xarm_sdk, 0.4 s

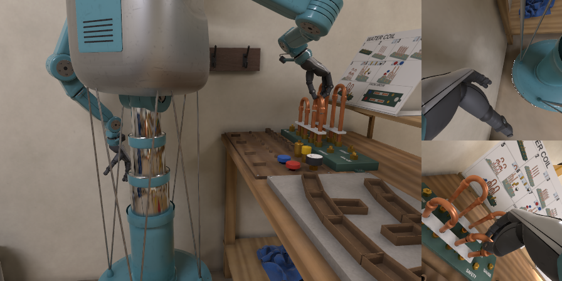R 409 -462 971, -12 -13 -98, 61 -79 3, 10, tips 15 34 124, 22 59 125, 4 59 125. L 71 255 622, -52 0 -85, -85 0 52, 96, tips 15 12 123, 21 -106 124, 4 -106 125. Base. Camera -720 -690 1078, 83 50 -25, 52 -85 0
right.set_servo_cartesian([408.6, -461.8, 970.5, 178.0, 10.0, 37.4])
right.set_gripper_position(91)
right.move_thumb(15.0, 33.6, 124.4)
right.move_index(21.7, 58.7, 125.3)
right.move_middle(3.5, 59.1, 125.4)
left.set_servo_cartesian([70.6, 254.7, 622.1, 148.6, 0.0, -90.0])
left.set_gripper_position(850)
left.move_thumb(15.1, 12.0, 123.1)
left.move_index(21.2, -105.7, 124.2)
left.move_middle(4.1, -106.2, 125.3)
base.move(0.0, 0.0, 0.0)

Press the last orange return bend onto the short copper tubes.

right.set_servo_cartesian([409.3, -461.8, 967.2, 179.2, 10.3, 38.0])
right.set_gripper_position(0)
right.move_thumb(16.0, 46.3, 120.5)
right.move_index(21.0, 50.9, 122.5)
right.move_middle(3.8, 54.3, 123.3)
left.set_servo_cartesian([70.6, 254.8, 622.1, 148.7, 0.1, -90.0])
base.move(-0.1, 0.0, 0.0)
